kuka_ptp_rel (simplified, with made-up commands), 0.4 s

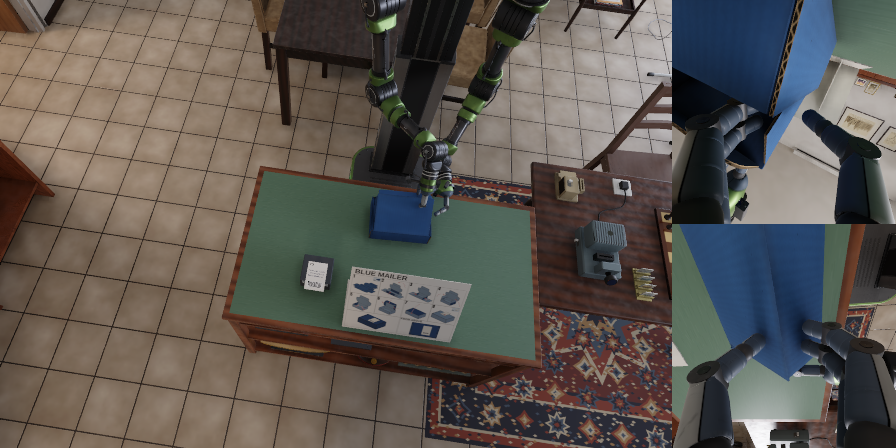R joints -39 7 94 -26 -68 -139, 490 52 169, 3 1 -100, -100 -1 -3, 38, tips 0 -29 146, 12 27 146, -12 25 146. L joints -26 -13 66 -116 -47 50, 492 108 97, 91 -40 -5, 39 90 -18, 40, tips 0 28 145, 12 -27 147, -12 -30 146. Torso joints 789. Base. Camera 1424 -253 1797, -43 -1 -90, -13 99 5

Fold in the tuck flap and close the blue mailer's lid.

R: GRIP(37.1)
R: SET_middle({middle_x 0.0, middle_y 1.4, middle_z 0.5})
L: PTP_REL {A1 -3.08, A2 -2.61, A3 2.42, A4 2.62, A5 -2.32, A6 -1.13}
L: GRIP(40.0)
L: SET_middle({middle_x 0.0, middle_y 2.4, middle_z 1.0})
